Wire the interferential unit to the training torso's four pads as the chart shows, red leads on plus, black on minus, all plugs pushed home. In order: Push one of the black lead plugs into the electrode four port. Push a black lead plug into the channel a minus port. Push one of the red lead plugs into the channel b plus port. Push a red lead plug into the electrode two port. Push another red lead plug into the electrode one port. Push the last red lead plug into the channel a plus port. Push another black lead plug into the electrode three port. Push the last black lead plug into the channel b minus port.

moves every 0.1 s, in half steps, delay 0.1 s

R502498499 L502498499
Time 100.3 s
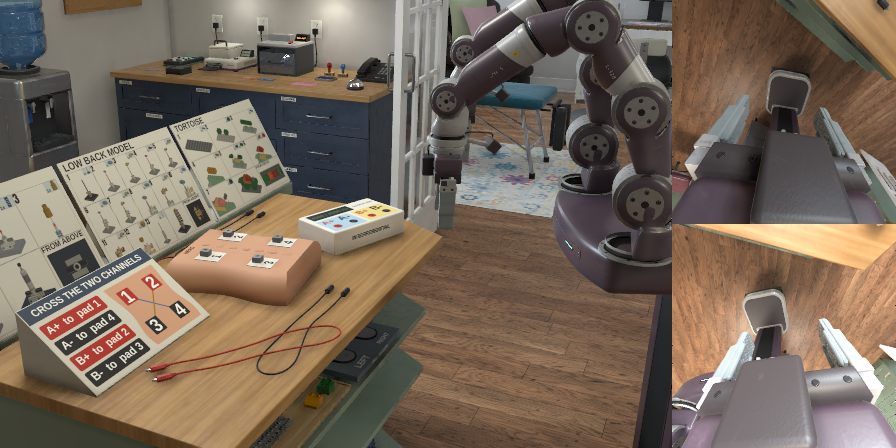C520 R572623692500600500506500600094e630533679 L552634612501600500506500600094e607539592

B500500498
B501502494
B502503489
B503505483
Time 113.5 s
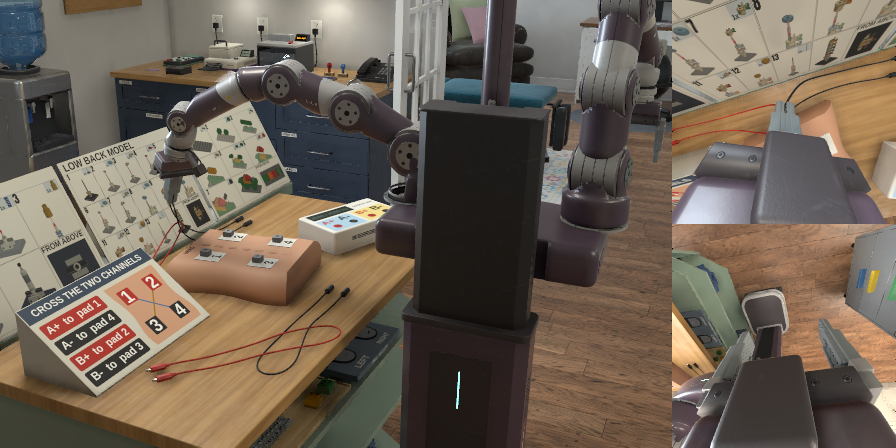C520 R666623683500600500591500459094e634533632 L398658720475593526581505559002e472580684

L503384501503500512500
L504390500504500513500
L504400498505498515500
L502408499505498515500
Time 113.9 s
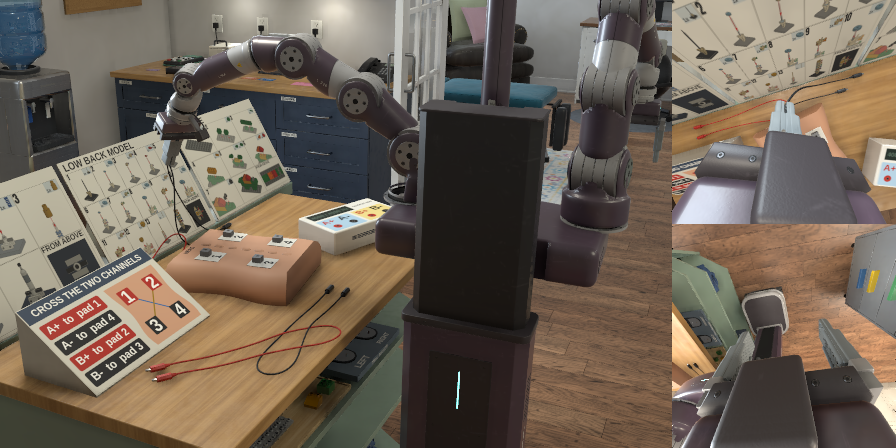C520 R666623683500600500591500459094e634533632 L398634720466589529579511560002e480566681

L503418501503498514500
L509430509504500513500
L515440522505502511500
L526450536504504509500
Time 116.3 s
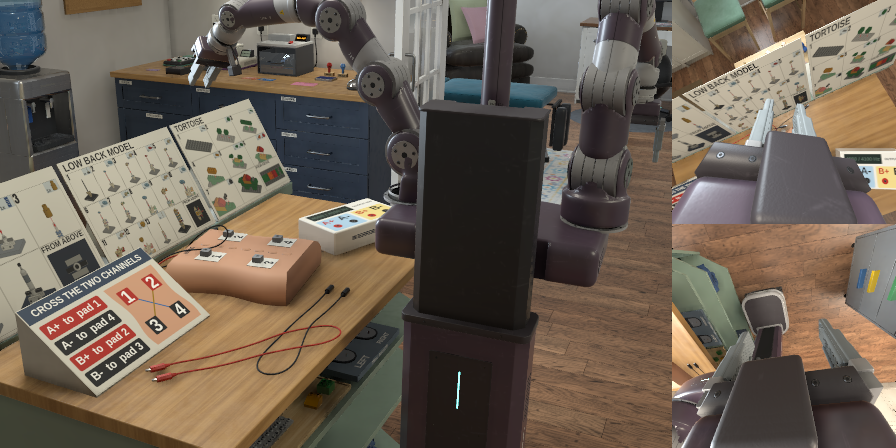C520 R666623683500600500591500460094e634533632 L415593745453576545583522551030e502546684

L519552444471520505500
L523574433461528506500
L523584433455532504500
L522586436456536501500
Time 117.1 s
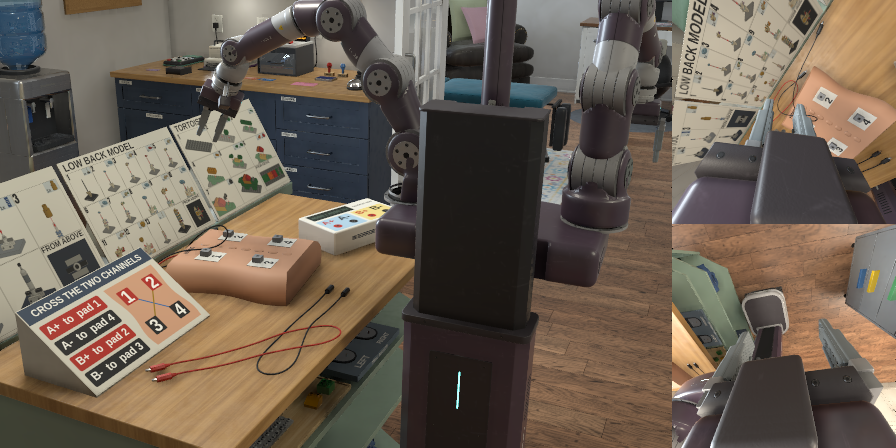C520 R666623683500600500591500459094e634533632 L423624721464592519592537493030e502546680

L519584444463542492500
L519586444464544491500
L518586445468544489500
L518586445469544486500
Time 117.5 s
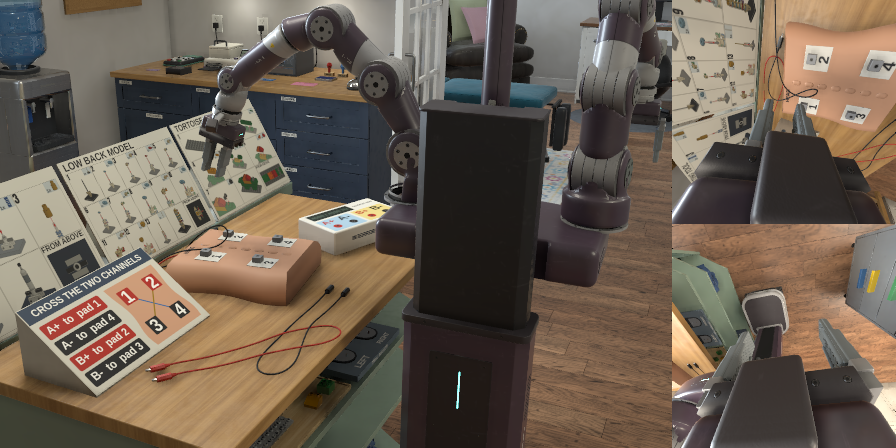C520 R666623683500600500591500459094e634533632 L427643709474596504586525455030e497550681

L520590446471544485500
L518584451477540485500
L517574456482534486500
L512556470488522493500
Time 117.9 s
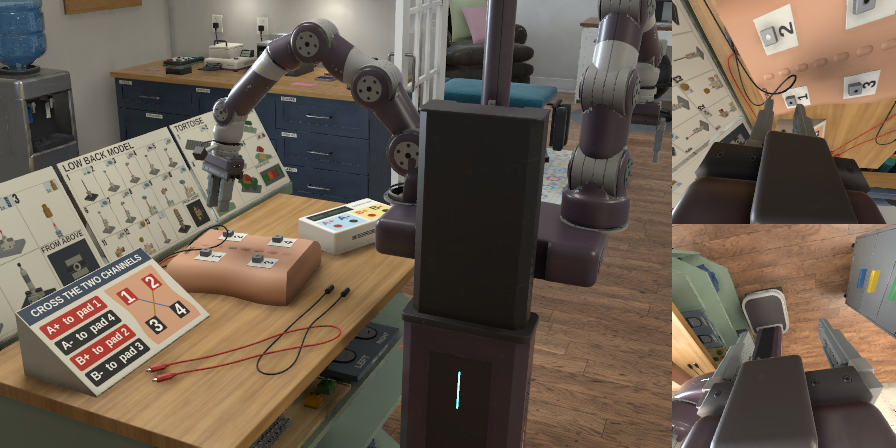C520 R666623683500600500591500460094e634533632 L430662698485599492568505427030e489558682

L507534483495510498500
L505514493
L503504496500500500500
hold
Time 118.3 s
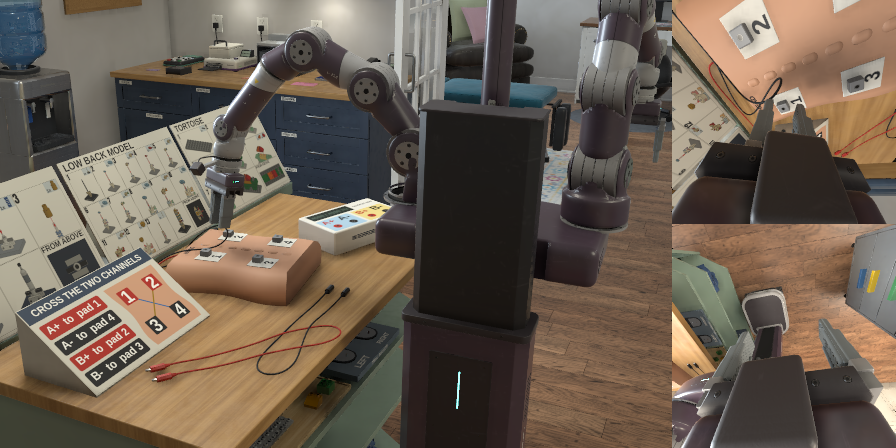C520 R666623683500600500591500459094e634533632 L431669695486598490562500422030e486562682

hold
hold
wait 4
L503490501500506500500
L502482504500518500500
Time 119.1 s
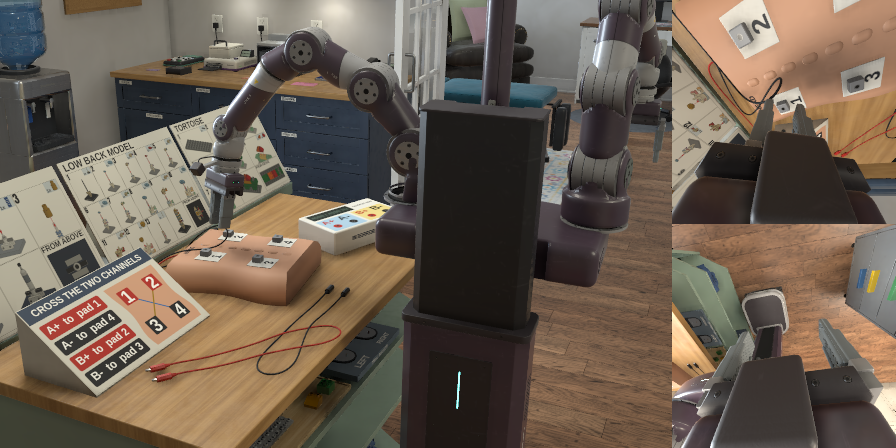C520 R666623683500600500591500459094e634533632 L431669695486599489562500422030e485562682

L503482512499540498500
L502488519501562497500
L502496521503570496500
L503506521501564497500
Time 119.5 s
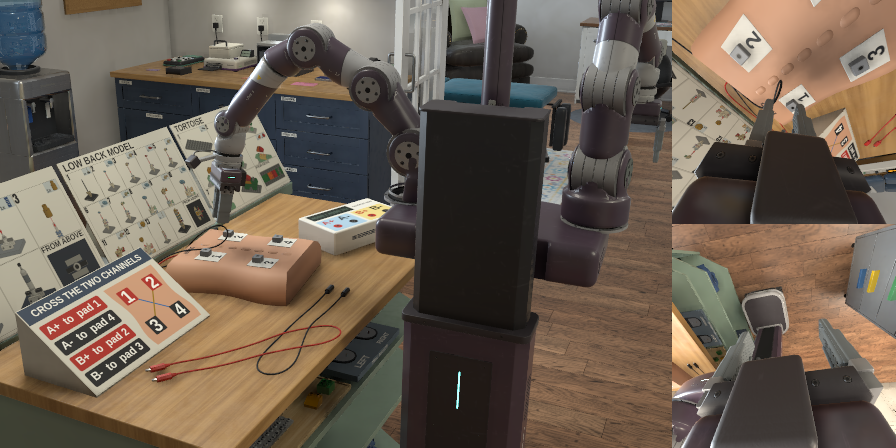C520 R666623683500600500591500459094e634533632 L432666698485599495532500405030e487560682

L503518514501542497500
L503528505502518499500
L502532499500506500500
L502528499
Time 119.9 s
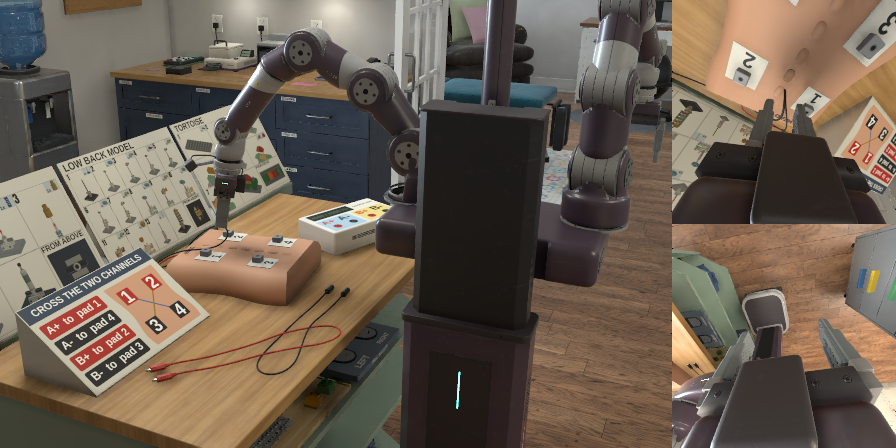C520 R666623683500600500591500460094e634533632 L432671700486599499506500400030e485563683

L502518499
L502508499501500502470
L502502499
hold
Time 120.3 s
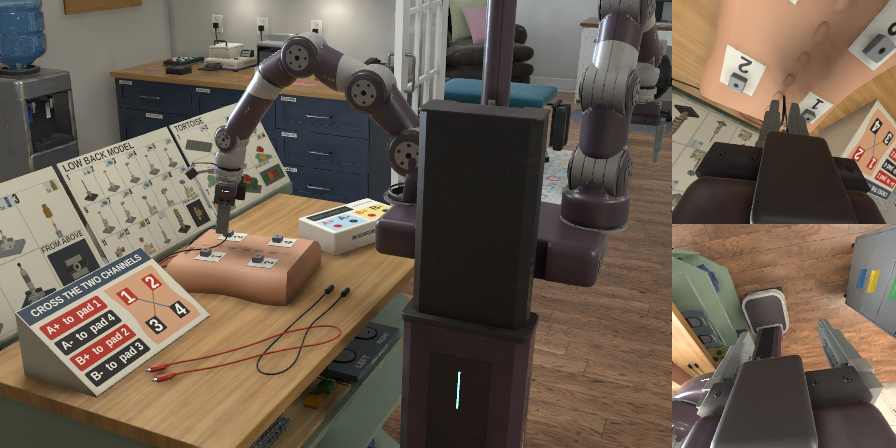C520 R666623683500600500591500459094e634533632 L432675700486599499505500400003e483565683

hold
hold
hold
L502478499
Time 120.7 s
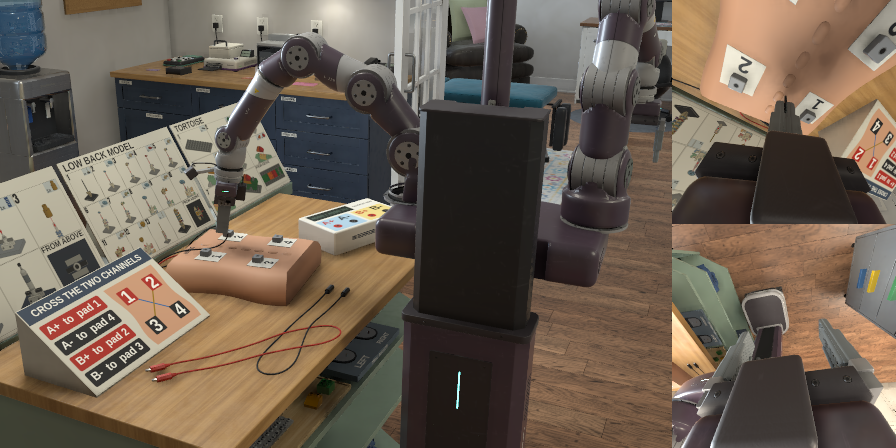C520 R666623683500600500591500459094e634533632 L432675700486599499506500400003e483565683

L502454499499502503500
L504430498497504504500
L504412498498504505500
L502400499499504507500
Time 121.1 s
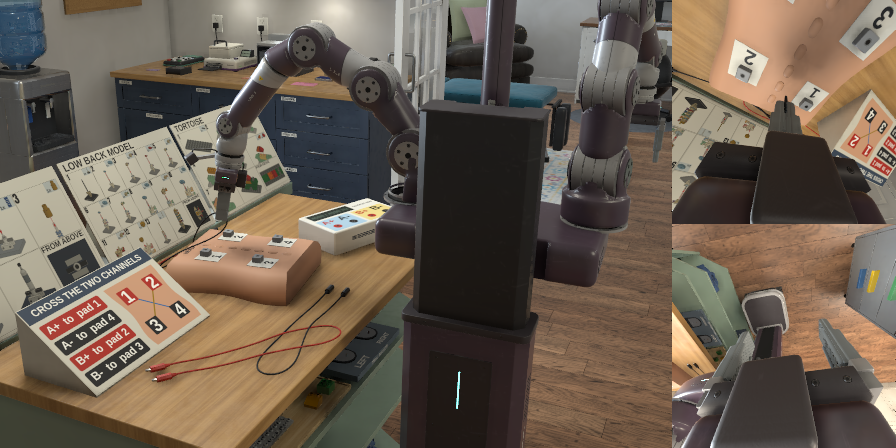C520 R666623683500600500591500459094e634533632 L432664700483599498504499400003e487560682

L503398501497504508500
L503400501497504508500
L502406499498502510500
L504414498500502509500
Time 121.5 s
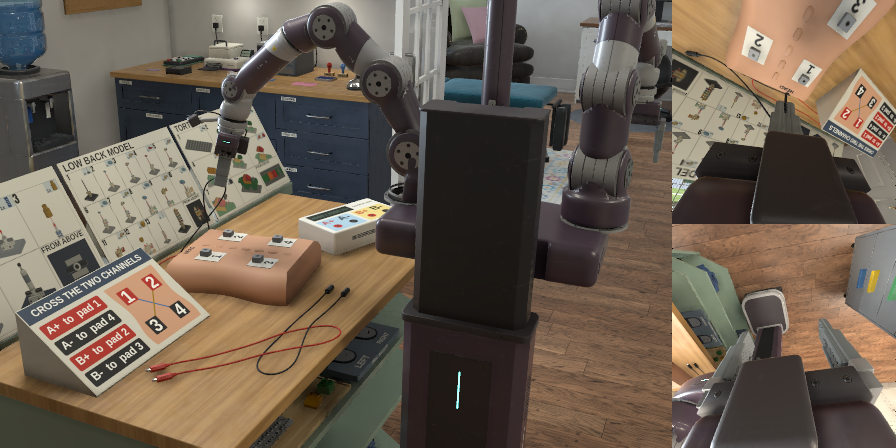C520 R666623683500600500591500459094e634533632 L432643700477597498501498400003e498549679

L504416498500502509500
L502422499501504511500
L500428500501504511500
L500434504499506512500
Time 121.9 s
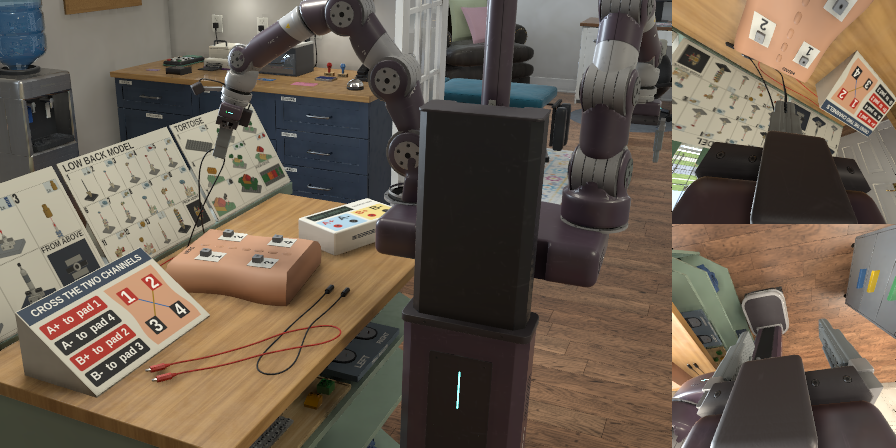C520 R666623683500600500591500459094e634533632 L432626700469595499499499400003e507542676

L495440512500506513500
L485450525503508514500
L479456539503510516500
L471464554506512517500
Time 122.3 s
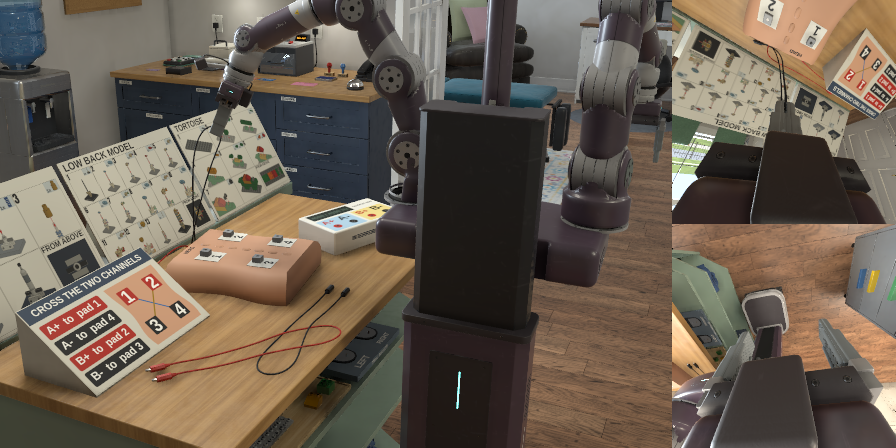C520 R666623683500600500591500460094e634533632 L429614704460592502494499400003e512539675

L463470565507512519500
L459474571510512522500
L459472576513514523500
L462458568513514523500
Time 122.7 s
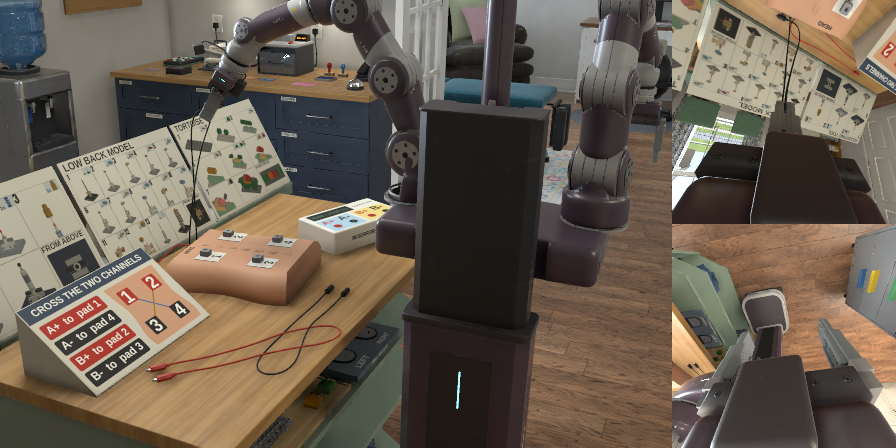C520 R666623683500600500591500459094e634533632 L421608719448585511485503401003e510541678

L465442561513512523500
L471426550513510523500
L479420539511508523500
L485420529510506522500
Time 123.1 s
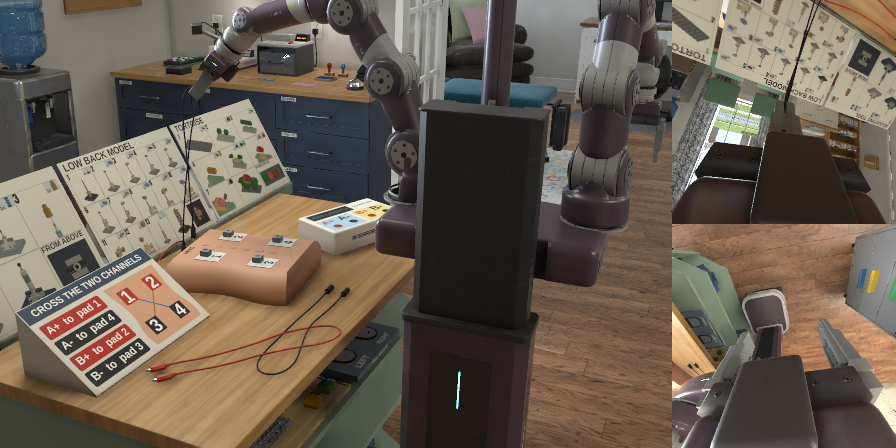C520 R666623683500600500591500460094e634533632 L414596731437575522476509403003e509542681

L491426518509504518500
L496440511507504514500
L498460505503502512500
L501478502
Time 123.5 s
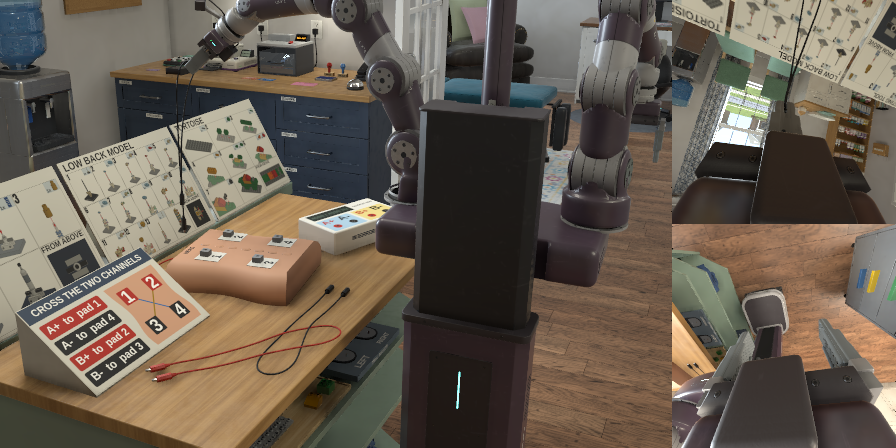C520 R666623683500600500591500459094e634533632 L412582735429565528472511405003e511541681

L502492499501500502500
hold
hold
hold
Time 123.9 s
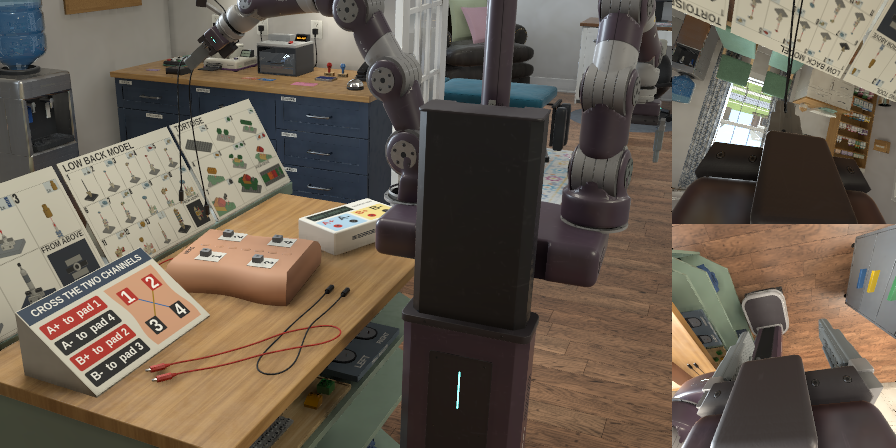C520 R666623683500600500591500460094e634533632 L412580736428564529471511405003e511541681

hold
hold
L503498496
hold
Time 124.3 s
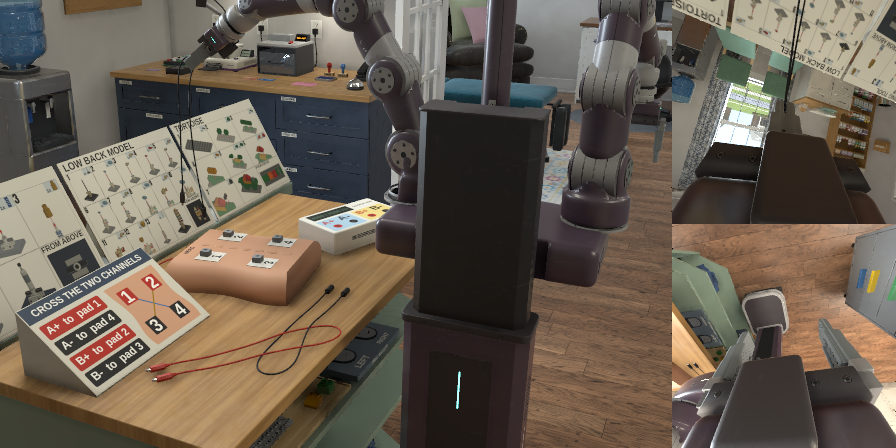C520 R666623683500600500591500459094e634533632 L412581736428564529471511405003e511541681

hold
hold
hold
hold
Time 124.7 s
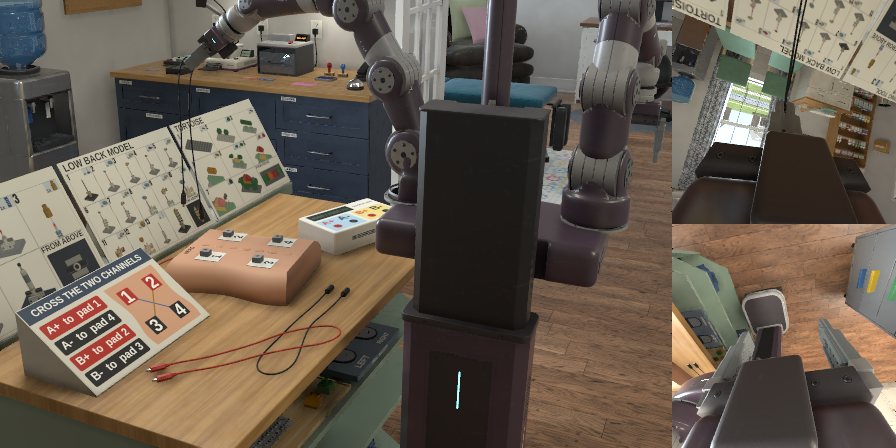C520 R666623683500600500591500459094e634533632 L412581735428564529471511405003e512541681

hold
hold
hold
hold
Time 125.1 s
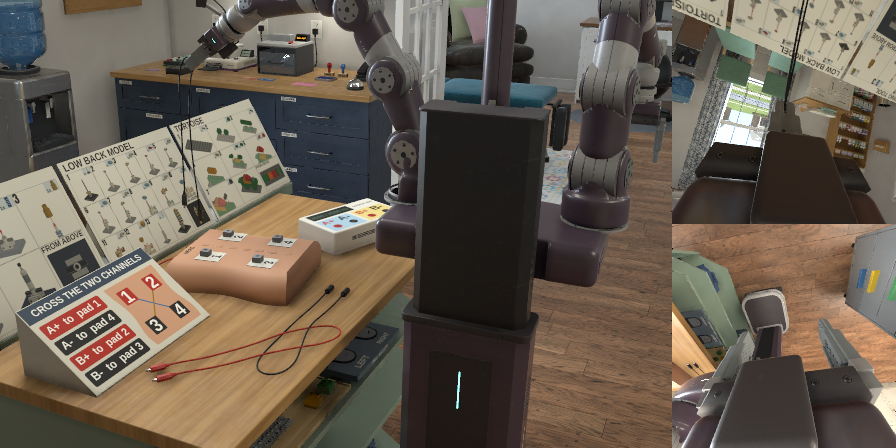C520 R666623683500600500591500459094e634533632 L412581735428564529471511405003e512541681

hold
hold
hold
hold
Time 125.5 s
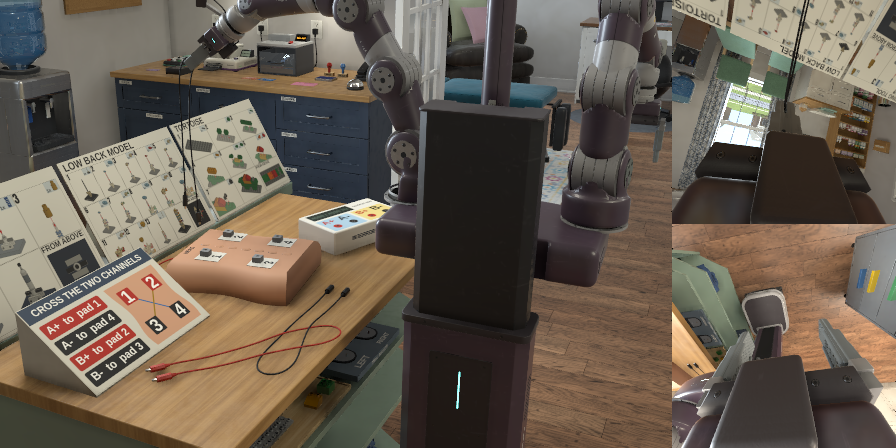C520 R666623683500600500591500459094e634533632 L412581735428564529471511405003e512541681

hold
hold
hold
hold
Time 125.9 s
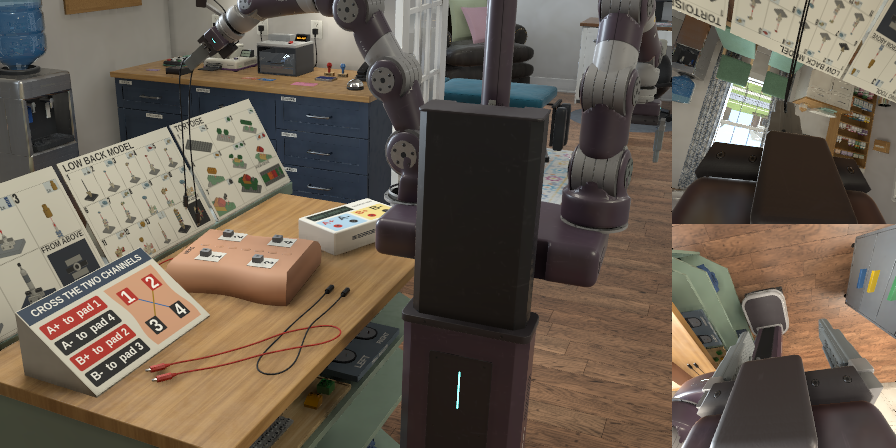C520 R666623683500600500591500459094e634533632 L412581735428564529471511405003e512541681

hold
hold
hold
hold
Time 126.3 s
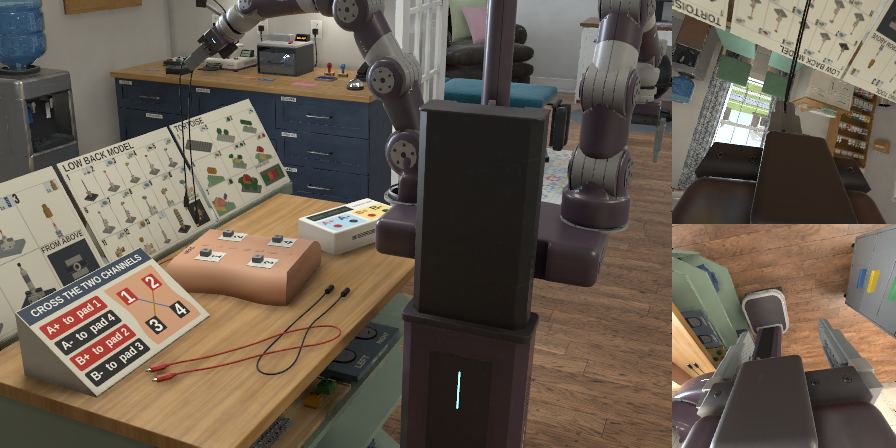C520 R666623683500600500591500459094e634533632 L412581735428564529471511405003e512541681

L508504503501502502500
L513512509500504500500
L521516516496506497500
L529518524496508495500
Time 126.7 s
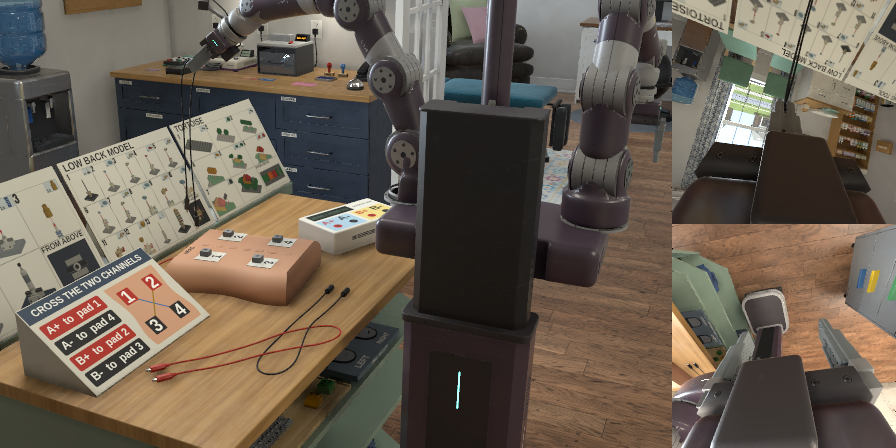C520 R666623683500600500591500459094e634533632 L413583737429564530470510405003e512540681

L538514533495508494500
L549508541497510493500
L558500550497514493500
L568498558497518493500
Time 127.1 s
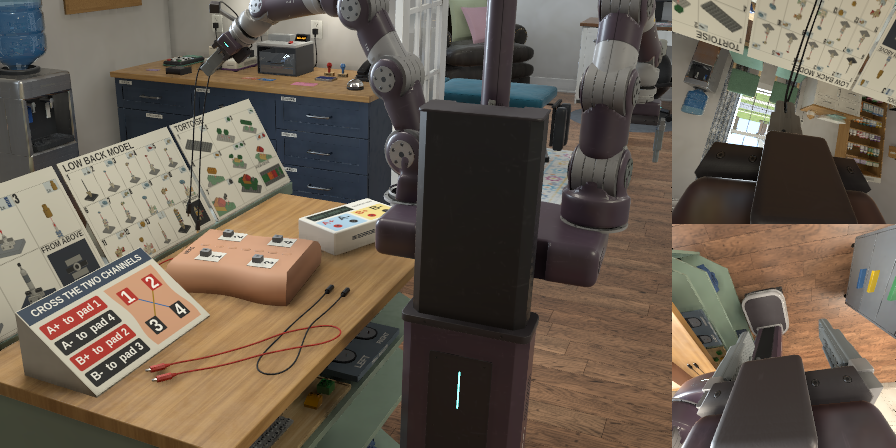C520 R666623683500600500591500459094e634533632 L422586745434568532464508407003e514540682

L578496569497520495500
L589498577500522496500
L599498585503526496500
L607496592505528497500
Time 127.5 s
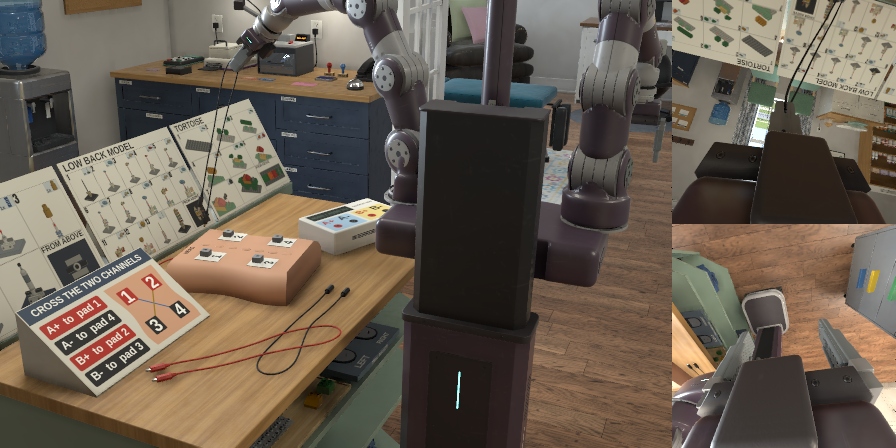C520 R666623683500600500591500459094e634533632 L439586760442571540451508413003e519539685

L609498596507528497500
L611498600507528497500
L605498593507528497500
L597498584507526497500
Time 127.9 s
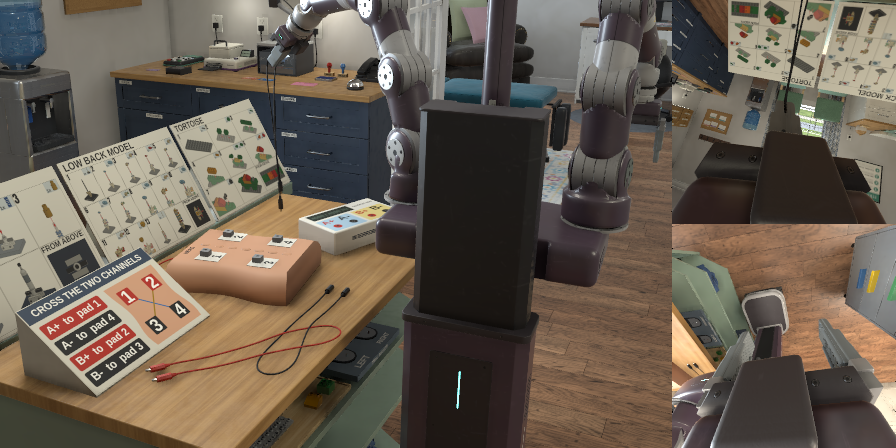C520 R666623683500600500591500460094e634533632 L462586781452570553435512425003e524539689

L585498574507526497500
L574500566507524497500
L565512555505518496500
L554530547501514497500
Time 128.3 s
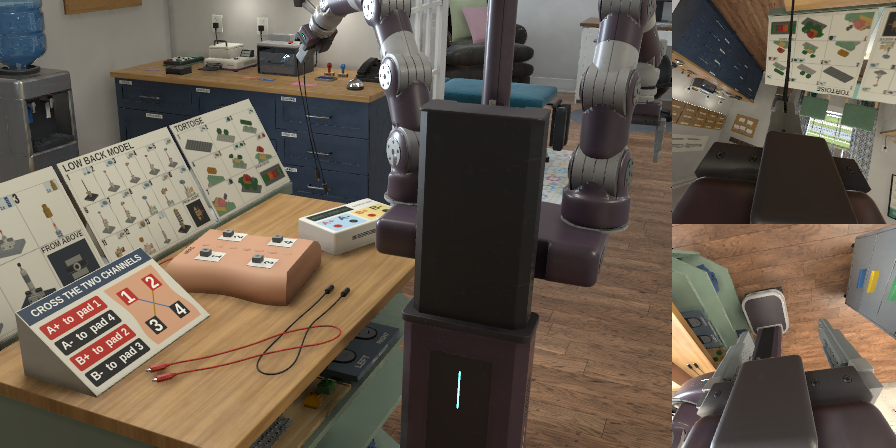C520 R666623683500600500591500460094e634533632 L480586797463568563423516438003e527541695

L543554539496510497500
L531574527494506496500
L504586505488502495500
L479594479484496494500
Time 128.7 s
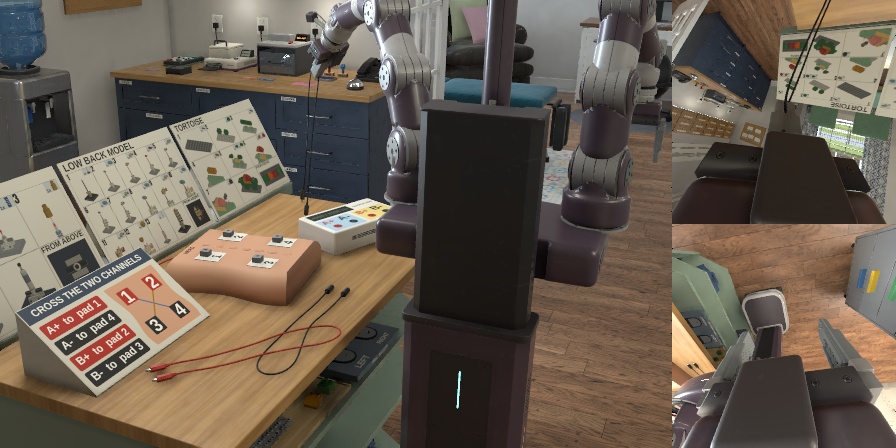C520 R666623683500600500591500460094e634533632 L488599804469572562420516442003e528545702

L455596457481492494500
L442596444479488494500
L437596439477486493500
L436594442477484493500
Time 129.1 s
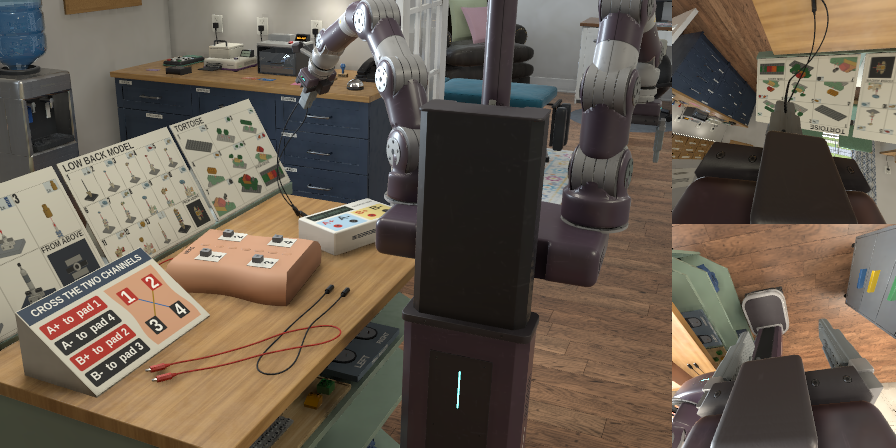C520 R666623683500600500591500459094e634533632 L478621795469581549425511435003e523549706

L437596444479484493500
L439594443481486494500
L441596442485488496500
L442594444488488497500
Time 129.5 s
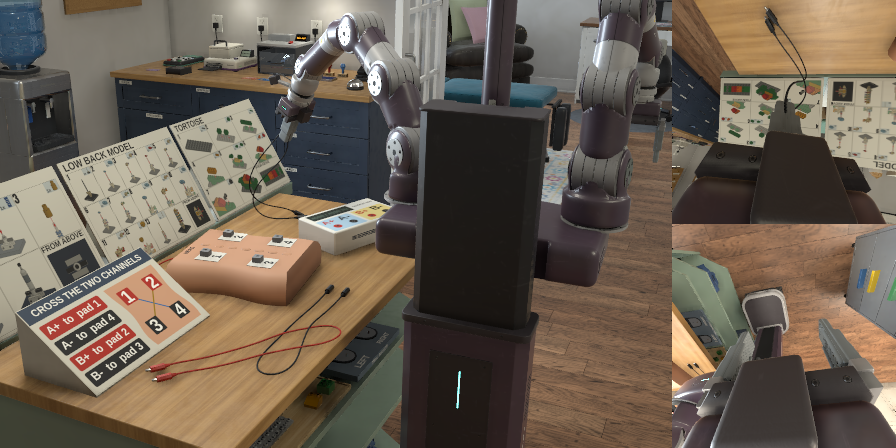C520 R666623683500600500591500459094e634533632 L465642784469589533432504426003e514557710

L443594447489486496500
L444592449491488495500
L443594447495488498500
L443592447496488500500
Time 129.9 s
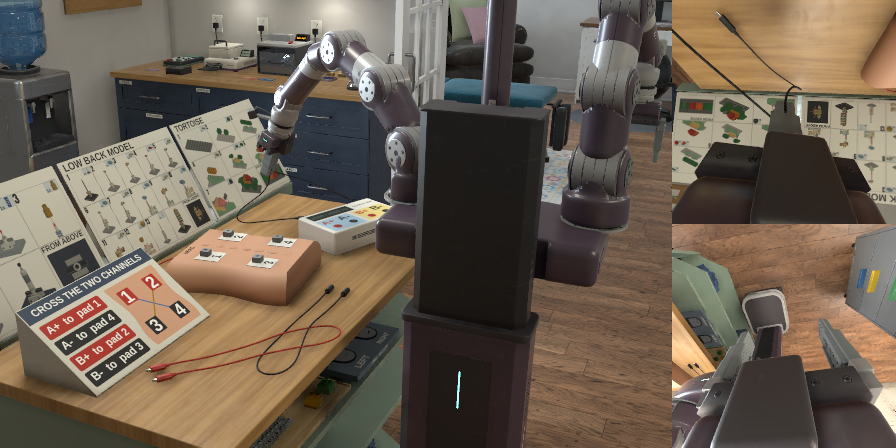C520 R666623683500600500591500459094e634533632 L452663773470593523439500421003e504567713

L445594447496490500500
L443592447498490501500
L447584450501492502500
L451576455502492504500
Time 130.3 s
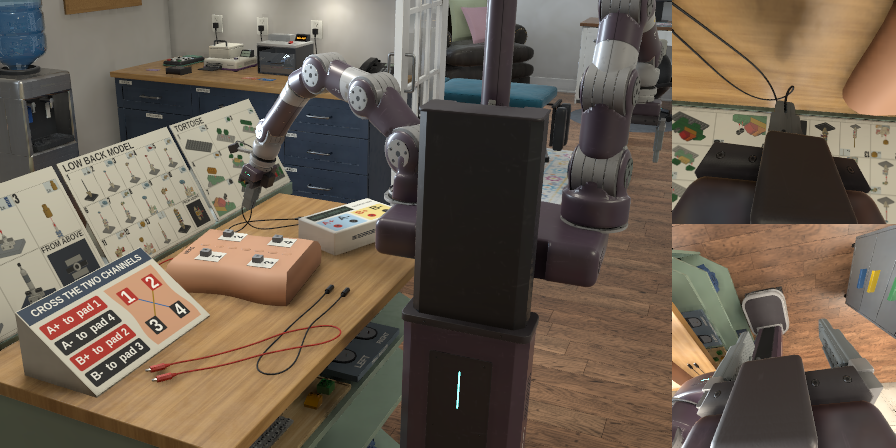C520 R666623683500600500591500459094e634533632 L440683762470594518446499416003e494580713

L457560461502494504500
L465544468502496504500
L478528477502498504500
L487516486502498504500
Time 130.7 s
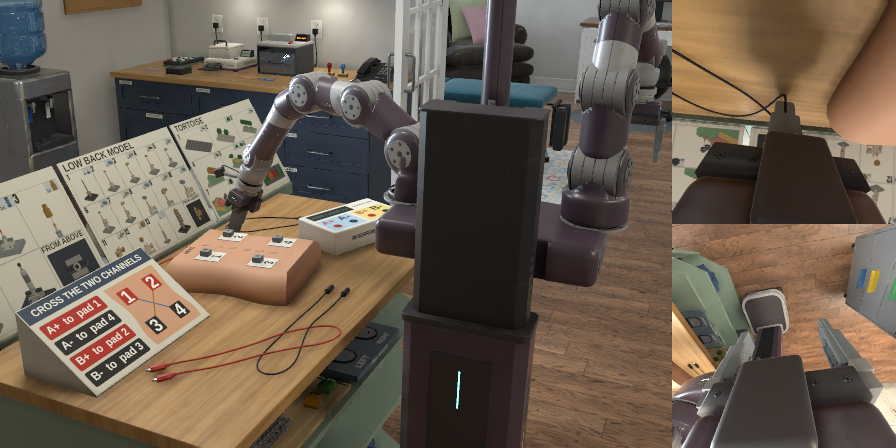C520 R666623683500600500591500459094e634533632 L431696754468593518449499414003e486591711

hold
L499500498
hold
hold
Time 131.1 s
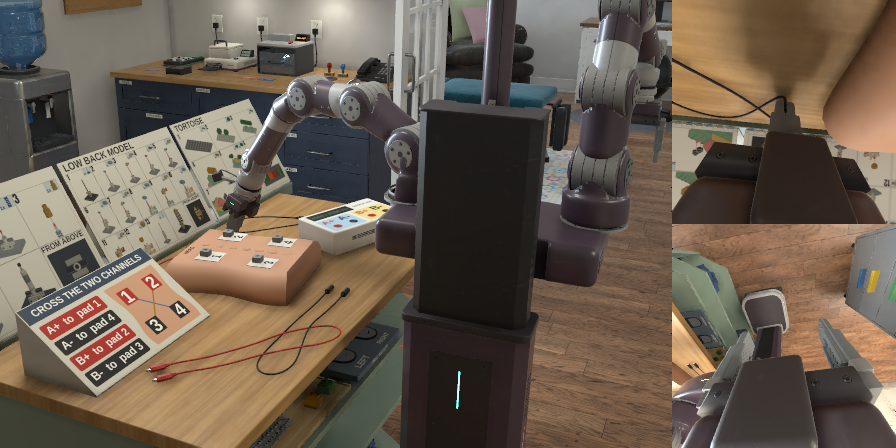C520 R666623683500600500591500459094e634533632 L430698753467592518449498414003e485593711

hold
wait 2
L500496500
hold
hold
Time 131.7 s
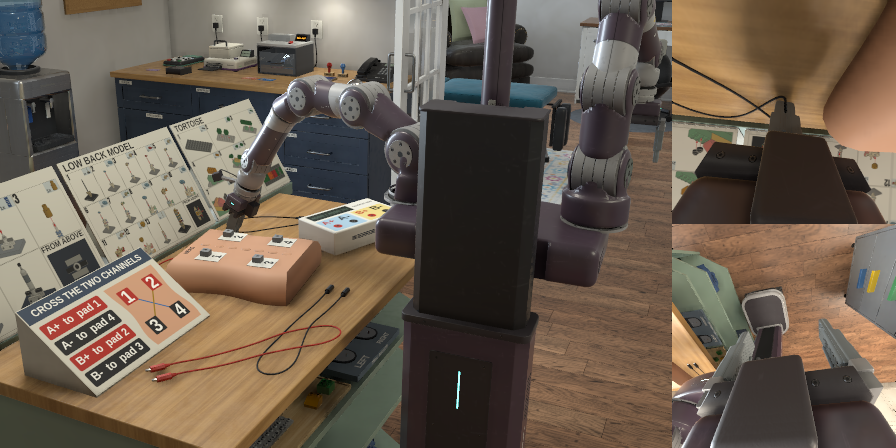C520 R666623683500600500591500459094e634533632 L430697753466592518449498414003e485593711

hold
L501488497
L499474498
L497454499500498500500
L494436496500494500500
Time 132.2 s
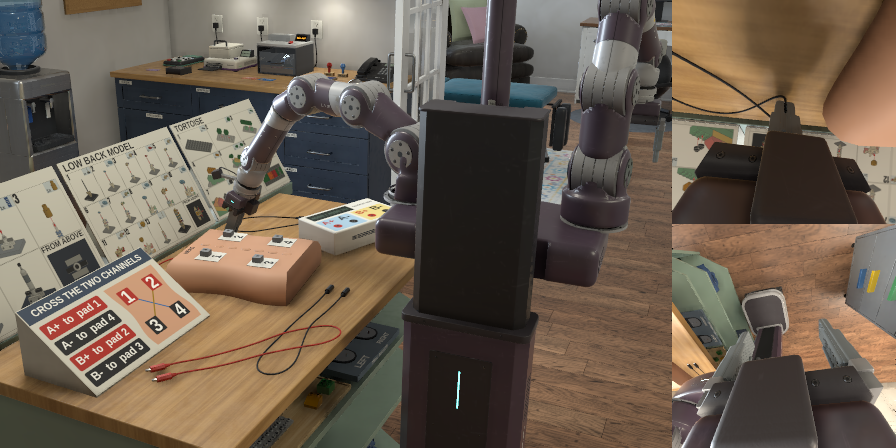C520 R666623683500600500591500459094e634533632 L430695754466592518449498414003e486591710

L486422498500490500500
L479420493500488500500
L468424475500486500500
L458430456500484500500
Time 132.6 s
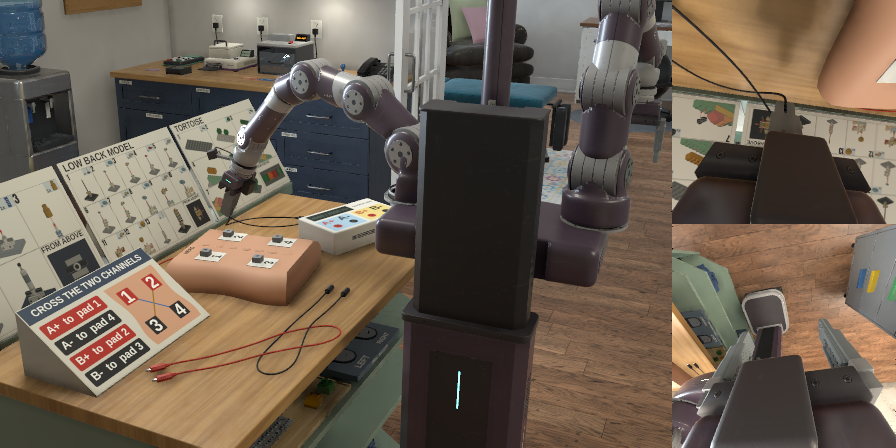C520 R666623683500600500591500459094e634533632 L427680753465592516455499411003e487582708

L451446441500484500500
L449462436500486500500
L454478438500488500500
L461486443500492500500
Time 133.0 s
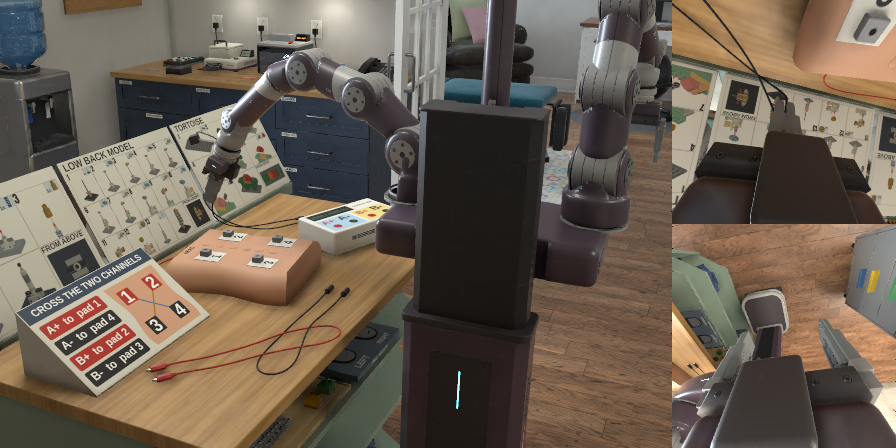C520 R666623683500600500591500460094e634533632 L417669742464592513465499406003e485576701

L472492456
L484494472
L493496486
hold
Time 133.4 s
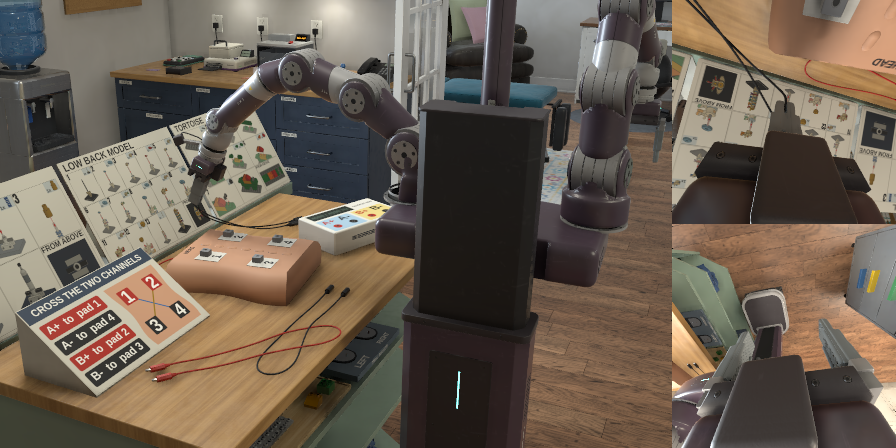C520 R666623683500600500591500459094e634533632 L410667733464593512468499405003e482576696

hold
hold
hold
hold
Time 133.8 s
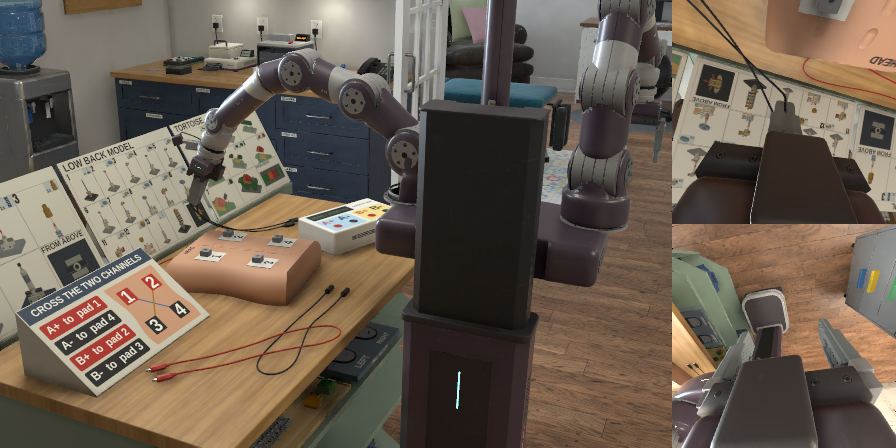C520 R666623683500600500591500459094e634533632 L410667733464592511468499405003e481576696

hold
L502512504
L501530511
L498554519
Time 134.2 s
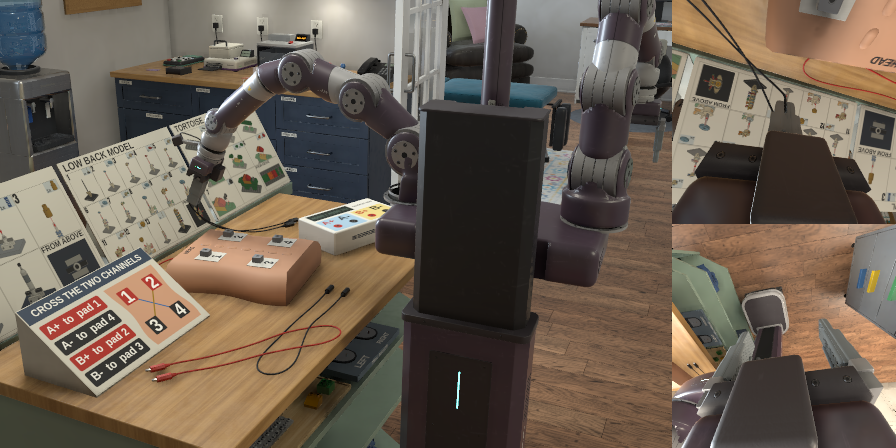C520 R666623683500600500591500460094e634533632 L410668733464592511468499405003e481577696

L499570525
L498580528
L498576528
L498560523
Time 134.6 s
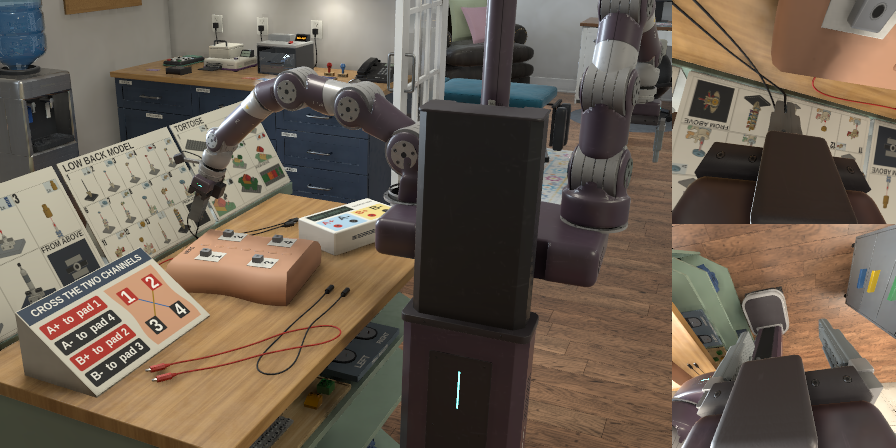C520 R666623683500600500591500460094e634533632 L409682738464593511468499405003e478589701

L499538516501500502527
L501518506
hold
hold
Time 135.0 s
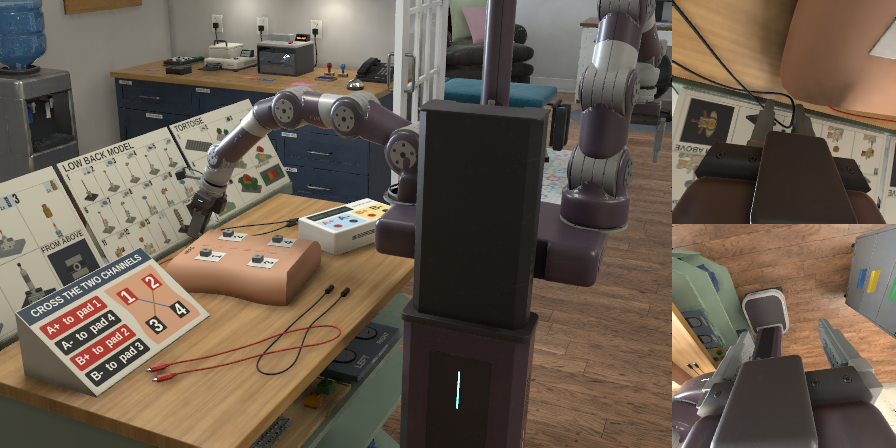C520 R666623683500600500591500459094e634533632 L409692742464593511468499405030e477598703

hold
hold
L502476499
L502452499
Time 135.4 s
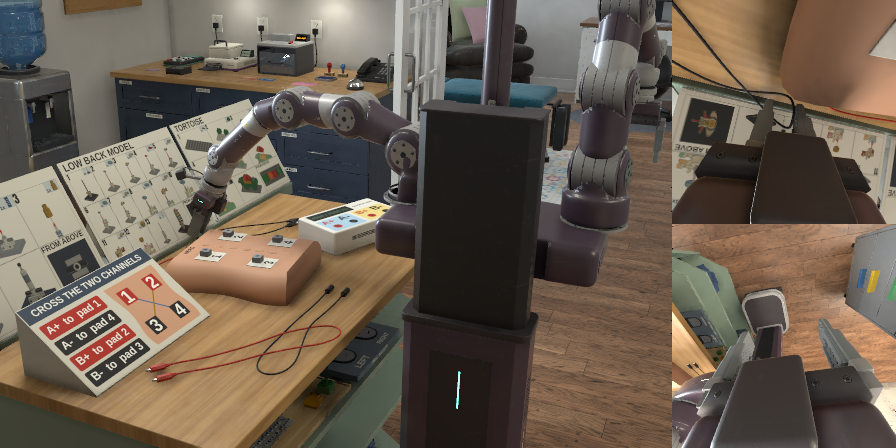C520 R666623683500600500591500459094e634533632 L409692742463592511468499405030e477598703

L502426499
L503416496
L503416496
L502430499
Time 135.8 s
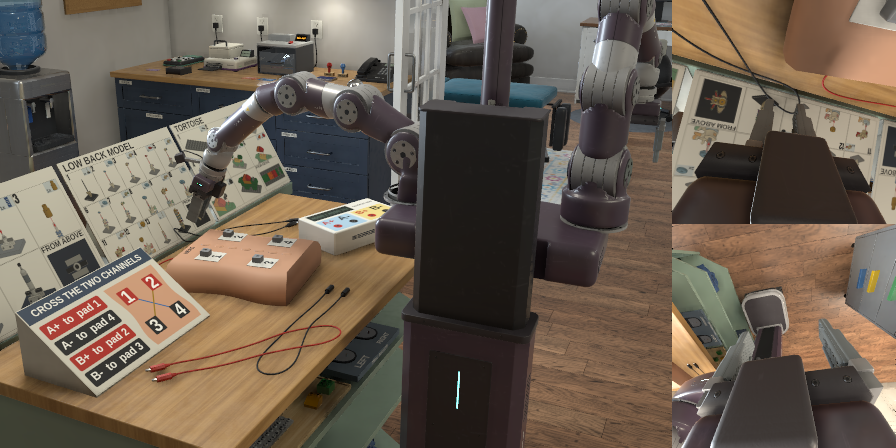C520 R666623683500600500591500459094e634533632 L409679742463592511468499405030e479588702

L502450499
L502468499
L502482499
hold
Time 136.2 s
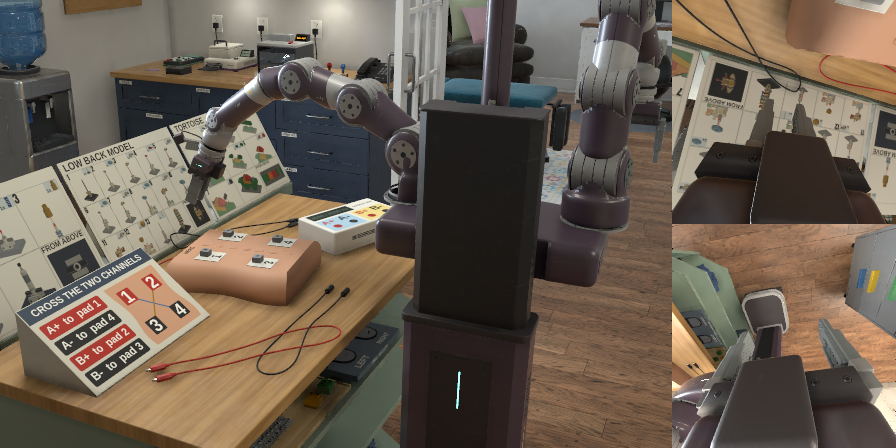C520 R666623683500600500591500459094e634533632 L409668742463592511468499405030e481581701

hold
L501498497
hold
R502510499e500510500 L501508497e496508502
R502526499e500526500 L502524499e496524502
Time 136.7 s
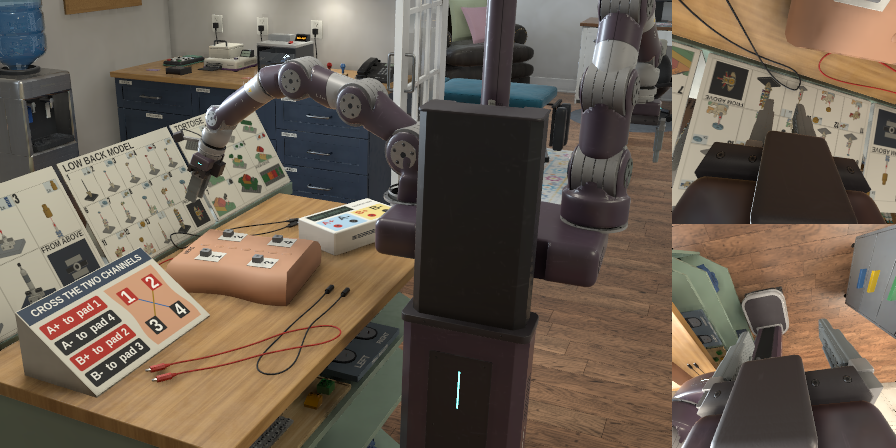C520 R666623683500600500591500459094e634533632 L409667742463592511468499405030e481581701

R502540499e500538500 L502540499e498540501
R501548497e501540502 L502548499e498548501
R501548497e501540502 L502544499e498544501
R502540499e500540500 L502538499e498540501
